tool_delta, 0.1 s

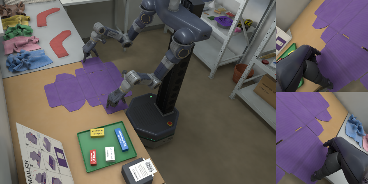R -253 1055 1333, 8 99 7, -80 11 -59, 69, tips 15 -11 123, 15 104 124, 6 43 74, -10 40 66, -21 39 59. L -36 1056 901, 10 99 3, 95 -11 29, 67, tips 15 10 124, 15 -101 125, 6 -43 74, -10 -40 66, -21 -39 60. Base. Camera 1087, 7 72 69, 100 -10 0

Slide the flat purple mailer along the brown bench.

R500491510502500500499t500500500i500499500m500500500r500500500l500500500 L503507509498500500501t500500500i500498499m500500500r500499500l500500500
